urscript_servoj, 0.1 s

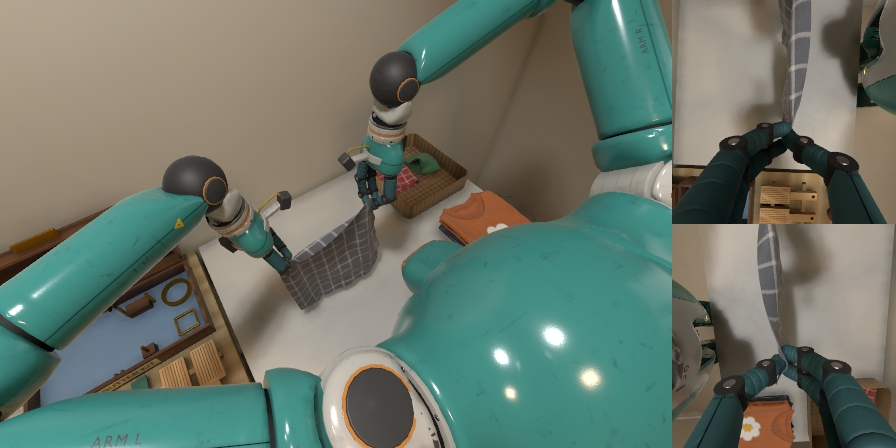R joints 136 49 -99 116 125 -61 83, 332 1 1077, 0 14 -99, 100 0 0, 0, tips 0 -6 146, 12 4 147, -12 5 148. L joints 110 93 -85 131 -62 72 -121, 330 209 1057, 0 -27 -96, -100 -1 1, 0, tips 0 7 145, 12 -1 146, -12 -3 147. Torso joints 474. Base. Camera 1 254 1545, 55 -27 -79, -53 -85 -8
servoj([2.3742, 0.8569, -1.7358, 2.0331, 2.1809, -1.0732, 1.4482]) # right
rq_move(255) # right
set_thumb([0.000, -0.006, 0.146]) # right
set_index([0.012, 0.004, 0.147]) # right
set_middle([-0.012, 0.005, 0.148]) # right
servoj([1.9142, 1.6238, -1.4765, 2.2939, -1.0739, 1.2498, -2.1131]) # left
rq_move(255) # left
set_thumb([0.000, 0.007, 0.145]) # left
set_index([0.012, -0.001, 0.146]) # left
set_middle([-0.012, -0.003, 0.147]) # left
set_torso([0.474])
set_base([0.000, 0.000, 0.0000])

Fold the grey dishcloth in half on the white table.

servoj([2.3563, 0.8524, -1.7442, 2.0219, 2.1651, -1.0664, 1.4369]) # right
set_thumb([0.000, 0.011, 0.138]) # right
set_index([0.012, -0.006, 0.142]) # right
set_middle([-0.012, -0.010, 0.141]) # right
servoj([1.8975, 1.6096, -1.4837, 2.2797, -1.0927, 1.2397, -2.1171]) # left
set_thumb([0.000, -0.005, 0.139]) # left
set_index([0.012, 0.006, 0.142]) # left
set_middle([-0.012, 0.009, 0.142]) # left
